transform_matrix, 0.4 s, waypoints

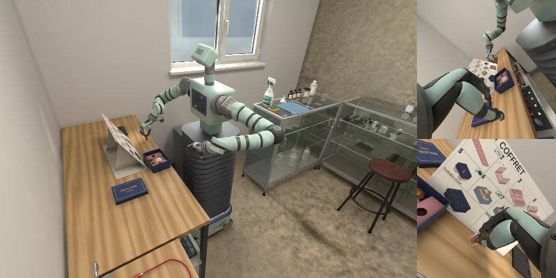R 386 -185 130, 5 0 -100, 100 -6 5, 8, tips 13 28 104, 18 48 106, 4 50 105. L 277 309 232, 11 -32 -94, -31 89 -34, 33, tips 12 0 104, 16 -27 85, 1 -64 103. Base. Camera 712 1080 864, -48 -71 -51, -84 53 5
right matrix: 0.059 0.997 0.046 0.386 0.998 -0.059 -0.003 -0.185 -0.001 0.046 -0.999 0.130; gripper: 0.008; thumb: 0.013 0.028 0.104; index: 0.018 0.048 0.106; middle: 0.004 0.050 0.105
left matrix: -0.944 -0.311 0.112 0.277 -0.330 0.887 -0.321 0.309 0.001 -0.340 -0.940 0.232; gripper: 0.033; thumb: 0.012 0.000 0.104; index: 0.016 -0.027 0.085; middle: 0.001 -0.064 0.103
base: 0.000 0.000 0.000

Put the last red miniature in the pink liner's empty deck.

right matrix: -0.044 0.998 0.053 0.387 0.999 0.044 0.008 -0.069 0.005 0.053 -0.999 0.119; gripper: 0.000; thumb: 0.016 0.039 0.100; index: 0.017 0.039 0.102; middle: 0.004 0.048 0.104
left matrix: -0.944 -0.311 0.112 0.277 -0.330 0.887 -0.323 0.310 0.001 -0.341 -0.940 0.231; thumb: 0.013 0.000 0.105; middle: 0.001 -0.063 0.103
